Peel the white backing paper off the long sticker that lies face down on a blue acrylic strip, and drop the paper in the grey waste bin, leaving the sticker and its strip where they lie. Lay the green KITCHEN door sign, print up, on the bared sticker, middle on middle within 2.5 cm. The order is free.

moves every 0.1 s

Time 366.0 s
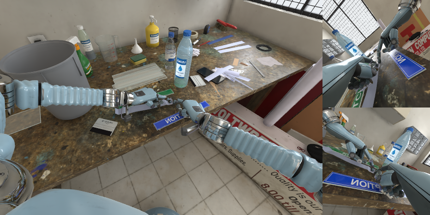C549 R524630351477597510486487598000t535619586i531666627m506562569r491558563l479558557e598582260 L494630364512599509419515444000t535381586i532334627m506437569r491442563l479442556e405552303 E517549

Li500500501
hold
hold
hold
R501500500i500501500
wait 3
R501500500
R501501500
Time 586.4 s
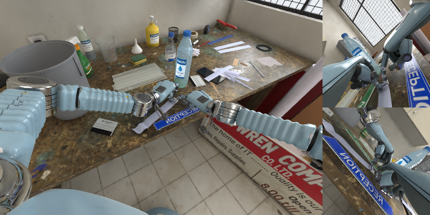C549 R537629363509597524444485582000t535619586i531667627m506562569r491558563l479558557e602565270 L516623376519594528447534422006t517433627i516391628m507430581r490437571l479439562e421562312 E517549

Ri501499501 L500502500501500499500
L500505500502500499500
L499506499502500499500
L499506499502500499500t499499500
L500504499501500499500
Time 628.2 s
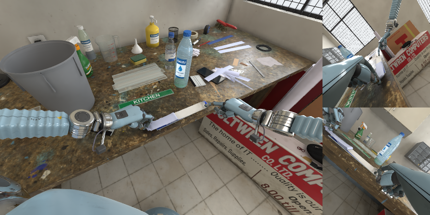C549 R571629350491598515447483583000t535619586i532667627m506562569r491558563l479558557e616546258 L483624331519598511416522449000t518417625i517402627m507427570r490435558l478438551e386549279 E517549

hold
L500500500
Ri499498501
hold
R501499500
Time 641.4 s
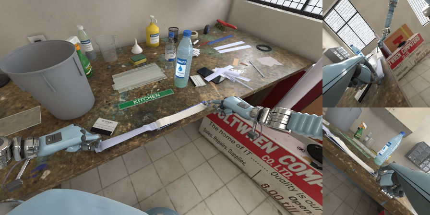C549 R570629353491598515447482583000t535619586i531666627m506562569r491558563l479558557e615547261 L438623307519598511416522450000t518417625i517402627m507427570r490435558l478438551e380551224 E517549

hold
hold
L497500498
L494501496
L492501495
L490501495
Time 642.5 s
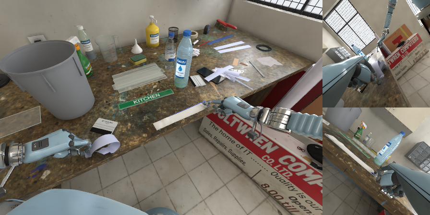C549 R570629353491598515447483583000t535619586i532667627m506562569r491558563l479558557e615547261 L429623302519598512417522450000t518417625i517402627m507427570r490435558l478438551e382551219 E517549

L489500494
Ri499497502 L489500494
L489500495
L493500497
hold
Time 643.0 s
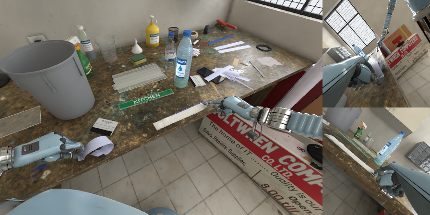C549 R570629353491598515447482583000t535619586i532667627m506562569r491558563l479558557e615547261 L424623300519597511417522450000t518417625i517402627m507427570r490435558l478438551e382550216 E517549

hold
hold
L501480508504496495500
L501460517508492490500
L501453519509490489500e509509483
L502453519509490488500
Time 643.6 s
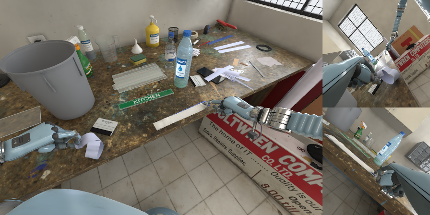C549 R570629353491598515447482583000t535619586i532667627m506562569r491558563l479558557e615547261 L425610306528593522425535444000t518417625i517402627m507427570r490435558l478438551e385552211 E517549

L502453519510490488500
L503453519510490488500
L504453519510491489500
Ri500497501 L505452518510491490500
L506452518510491491500
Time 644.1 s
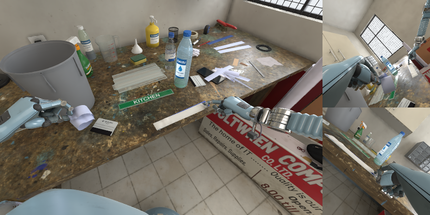C549 R570630353491598515447482583000t535619586i532667627m506562569r491558563l479558557e615547261 L427584317539581544444559441000t518417625i517402627m507427570r490435558l478438551e388557205 E517549

L506452517510491492500
L506452516511491492500
Ri500497502 L505452516511491492500
L503451516510491493500
L501451516510491493500
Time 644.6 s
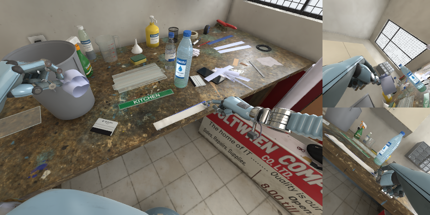C549 R570630353491598515447483583000t535619586i532667627m506562569r491558563l479558557e615547261 L430557327541566563463575446000t518417625i517402627m507427570r490435558l478438551e390561206 E517549

L498452515510491493500
L495452515509491494500
L492451516506492496500
L489452517504492497500
L486454518503492498500
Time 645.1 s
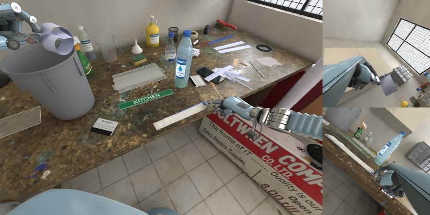C549 R570630353491598515447483583000t535619586i532667627m506562569r491558563l479558557e615547261 L426530336535554577478584451000t518417625i517402627m507427570r490435558l478438551e385557214 E517549

Ri500497502 L482455518503492499500
L478458520504492499500
L474462523504492499500
L470469527503491499500
L467477529503490499500
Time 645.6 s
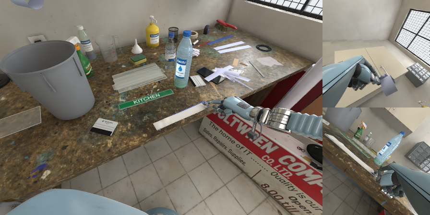C549 R570630353491598515447483583000t535619586i532667627m506562569r491558563l479558557e615547261 L412509349524550583486587452000t518417625i517402627m507427570r490435558l478438551e379543225 E517549

L464487531503489499500
L463496532503488499500
L467502529503489500500
L474505524502491500500
L481505518501493500500
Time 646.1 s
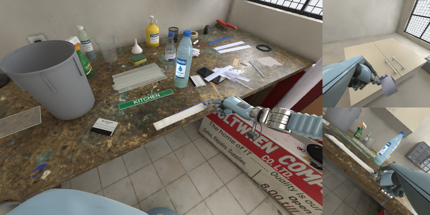C549 R570630353491598515447483583000t535619586i532667627m506562569r491558563l479558557e615547261 L395506363510546588494589454000t518417625i517402627m507427570r490435558l478438551e378546238 E517549

L487504512501496500500
L493502506
L498501502500499500500
hold
hold
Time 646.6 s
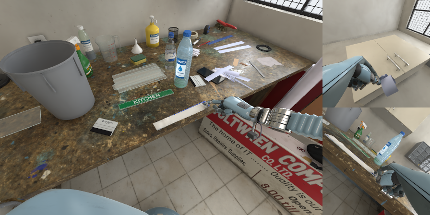C549 R570630353491598515447483583000t535619586i532667627m506562569r491558563l479558557e615547261 L390508368505545589497589455000t518417625i517402627m507427570r490435558l478438551e378548241 E517549

hold
Ri499497502 E505497
E526483
E557464
E587445
E601436
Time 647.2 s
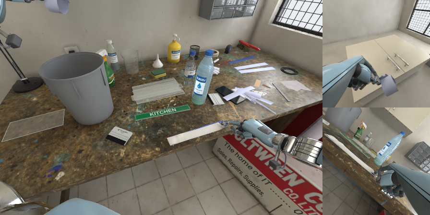C542 R592632336494598516464482592000t535619586i532667627m506562569r491558563l479558557e619550237 L419511385522546586488589456000t518417625i517402627m507427570r490435558l478438551e383550263 E528542

E595439
R500502500499500500500 L500499500 E568456
Ri500497502
hold
hold
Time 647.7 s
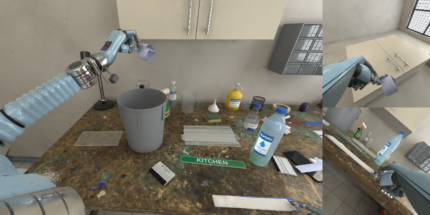C529 R624638297500598518497482598000t535619586i531667627m506562569r491558563l479558557e615555194 L478516402550546574474589463000t518417625i517402627m507427570r490435558l478438551e402556300 E548529

hold
hold
hold
Ri500498501 L500503500499499500500
L500518500494499503500
L501534499488498507500e489470487
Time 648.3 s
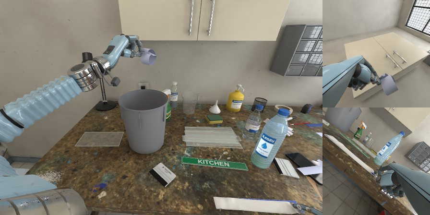C529 R625638296500598518498482598000t535619586i532667627m506562569r491558563l479558557e615555194 L478519402549549572473587459000t518417625i517402627m507427570r490435558l478438551e401554299 E549529

L502540499485497509500e489461485
L502541499485497510500
L501542500485498510500
Ri501497501 L501542500485498509500e500476497
L501541500485497509500e502489502
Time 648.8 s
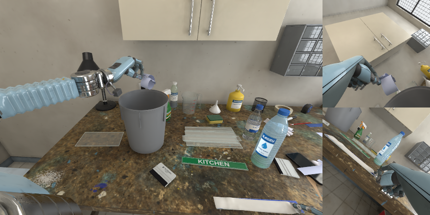C529 R625638296500598518498482598000t535619586i532667627m506562569r491558563l479558557e615555194 L478546401534577555461564434000t518417625i517402627m507427570r490435558l478438551e399536295 E549529

L501541500485497509500e503496505
Ri500498502 L501537500487498509500e503495505
L501530500489499507500e504494506
Ri499498502 L501522500492498505500e503496505
L501515500494499504500t499491496i502510497e502500504
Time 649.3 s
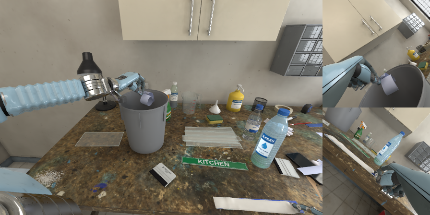C529 R624638296500598518498482598000t535619586i533667627m506562569r491558563l479558557e615555194 L478562400522589540457545422000t518417625i517402627m507427570r490435558l478438551e400535298 E549529

L501508500t499495498i501503499m500503501r500500502l501500502e501500502
Ri499497502 L500502500t498511502i499490501m500502503r500501509l502501507e500499500
Lt498517503i498482501m500503507r500501507l501501506
Lt499517502i499481500r500501510l501501508
Lt499514501m500500504
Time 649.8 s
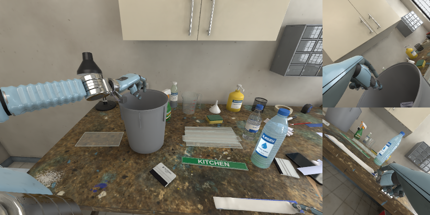C529 R624638296500598518498482598000t535619586i532667627m506562569r491558563l479558557e615555194 L478564400520591537456542421010t517433628i516384627m507430577r491437569l479440560e401535298 E549529

Lt500507501i500496500m500501505r500501504
Lt500504500r500500502l501500502
Ri499497501 Lt500501498
Lt500497498
Ri499497501 Lt500499499
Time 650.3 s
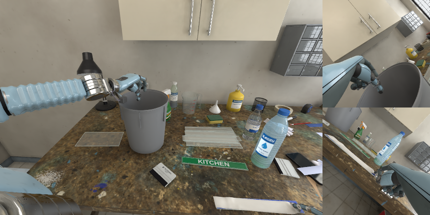C529 R624638296500598518498482598000t535619586i531667627m506562569r491558563l479558557e615555194 L478564400520591537456542421017t517440628i516382628m506430581r491437572l479440563e401535298 E549529

hold
hold
Ri500497502 Lt499499500
hold
hold
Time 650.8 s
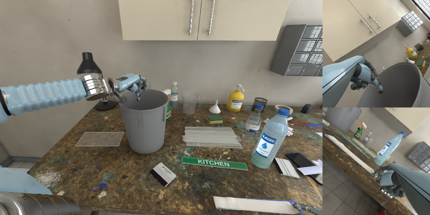C529 R624638296500598518498482598000t535619586i531667627m506562569r491558563l479558557e615555194 L478564400520591537456542421018t517440627i516382628m506430581r491437572l479440563e401535298 E549529

hold
hold
hold
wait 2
Ri500498502 Lt507494500i500489501m500499503r500500501
Lt536477492i501461497m499483537r499497520l500498503
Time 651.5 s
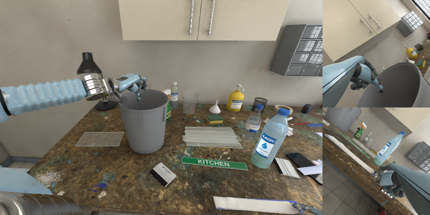C529 R624638296500598518498482598000t535619586i532667627m506562569r491558563l479558557e615555194 L478564400520591537456542421018t522437628i516375629m506430584r491437573l479440563e401535298 E549529

Lt553457473i506435481m497424555r496465553l497487533
Ri500497502 Lt544444452i509435467m498369519r491399548l486440549
Lt509444443i511460470m499375471r491366497l480396518
Lt489463460r492401468l481404484
Lt484481481i504493491r499459468l485450470
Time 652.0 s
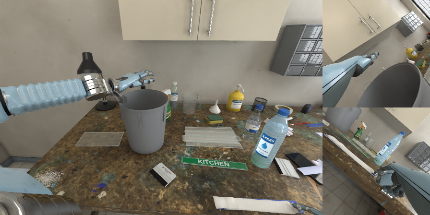C529 R624638296500598518498482598000t535619586i532667627m506562569r491558563l479558557e615555194 L478564400520591537456542421054t565364564i528302595m504286597r480303601l459334591e401535298 E549529

Lt490495497i502499500m500503503r501494492l497487485
Lt494503509i502510513m500556541r503524521l499505505
Lt490511517i503525528m501624529r506594533l507549529
Ri500497501 Lt483516519i502529528m502638468r509633488l518599511
Lt480514514i502521518m502590434r507606440l519600468
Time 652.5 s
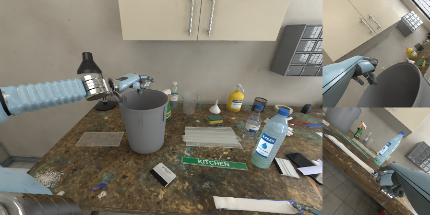C529 R624638296500598518498482598000t535619586i532667627m506562569r491558563l479558557e615555194 L478564400520591537456542420000t546374581i532326622m506428604r489422613l461413609e401535298 E549529

Ri500497501 Lt486508507r504546441l523557447
Lt494505504i500504503l508514465
Lt497503502m500500495r500500497l500502488
Lt498502501r500500497l500499494 E499501
E484511
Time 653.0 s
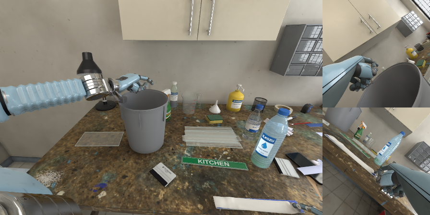C529 R624638297500598518497482598000t535619586i532667627m506562569r491558563l479558557e615555194 L477564400520591537457542420000t535381587i532333627m506438570r491442567l479443560e401535298 E548529

Lt499500499m500500499r500500497l500499496 E456529
Lr500500497l500500498 E424549
E403562
Ri499497502 E400563
Lr499500499 E419551
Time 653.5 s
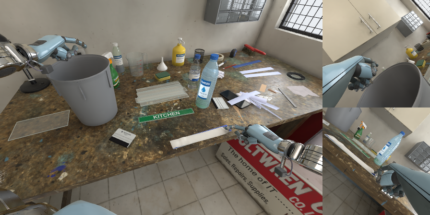C544 R584631343492598516457482589000t535619586i532667627m506562569r491558563l479558557e618548246 L408558377503591542493542410000t534381586i532333627m506438569r491442563l478442557e380528253 E524544

E450531
hold
hold
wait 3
Ri500498502
hold
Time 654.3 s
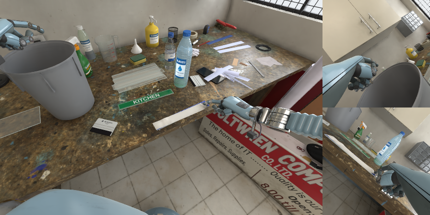C549 R569629354490598515447482583000t535619586i532667627m506562569r491558563l479558557e615547261 L390556366498591542504542409000t534381586i532333627m506438569r490442563l478442557e378527238 E517549

Le499513501
Ri500497502 L500500500e498525499
Le499530502
Le499533502
Ri500497502 Le501535503
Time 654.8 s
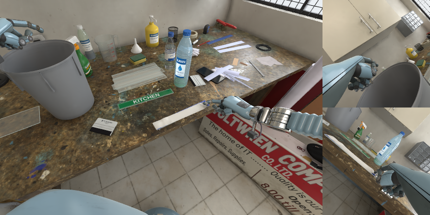C549 R569629353490598515447482583000t535619586i532667627m506562569r491558563l479558557e615546261 L390556365498591542504542409000t534381586i532333627m506438569r490442563l478442557e377538239 E517549

Le503537505
L500500500500499500500e506540509
Le508540511
Ri500497501 Le510540513
Le513540516
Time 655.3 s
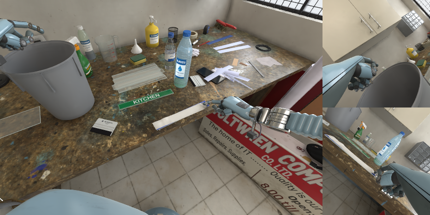C549 R569629354490598515447482583000t535619586i532667627m506562569r491558563l479558557e615547261 L390556366498591542505542410000t534381586i532333627m506438569r490442563l478442557e381560244 E517549

Le516539519
Ri499497502 Le518537522
Le521535525
L509489500500503500500e514518524
L523472501500507500500e500493522
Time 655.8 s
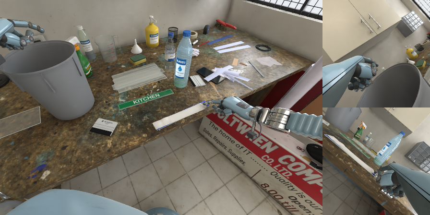C549 R569630354491598515447482583000t535619586i532667627m506562569r491558563l479558557e615547261 L392555366499591543503543410000t534381586i532333627m506438569r490442563l478442557e390578256 E517549

L535463502499509500500
L542466503498510500500
L546478505497509501500
L550493506495507501500
L552506507494505500500
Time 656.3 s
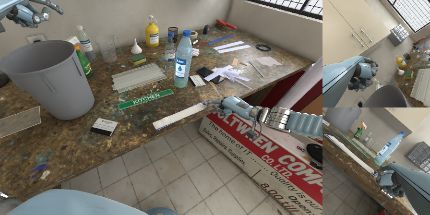C549 R569629354491598515447482583000t535619586i532667627m506562569r491558563l479558557e615547261 L415541368504593537488538408000t534381586i532333627m506438569r490442563l478442557e386566267 E517549

L551515507495505500500
L549521506495505500500
L547525506495505500500
Ri500496501 L547527506496504500500
L547528505496504500500
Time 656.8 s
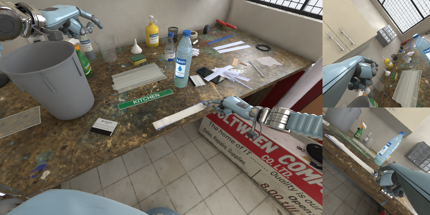C549 R569629354491598515447482583000t535619586i532667627m506562569r491558563l479558557e615547261 L441553370505596528481528406000t534381586i532333627m506438569r490442563l478442557e389562277 E517549

L547528505497503500500
L547528504498501500500
Ri500498502 L548528503498501500500
L548528503498501500500
L547528503498500500500
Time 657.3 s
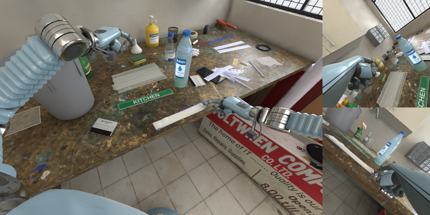C549 R569629354491598515447482583000t535619586i532667627m506562569r491558563l479558557e615547261 L467568372505597523478523405000t534381586i532333627m506438569r490442563l478442557e399567290 E517549

L547528503498500500500
L546530502498500500500
L544532502498500501500
L541534501498501501500
L538537501498501500500
